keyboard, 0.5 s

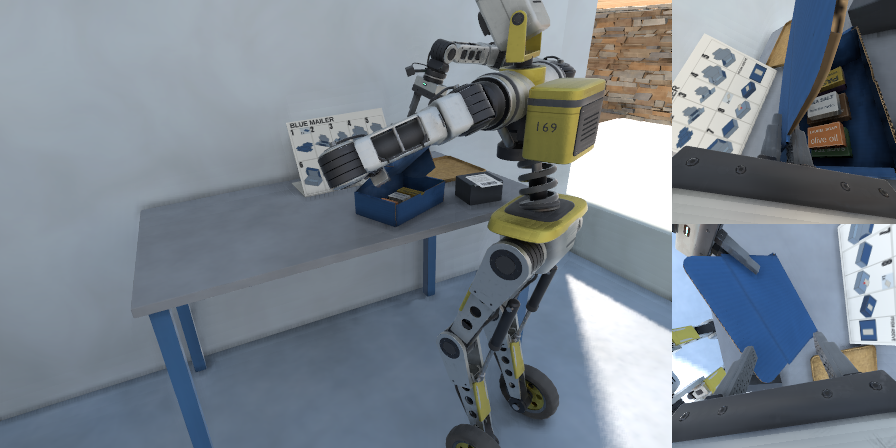R 243 278 1346, -35 94 6, -41 -21 89, 73. L 110 418 1265, 27 43 86, 39 76 -51, 8. Base. Camera 575, -3 42 91, 100 8 0

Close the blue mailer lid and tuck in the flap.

R> a36 f52 s41 i11 q13 l10 L> x1
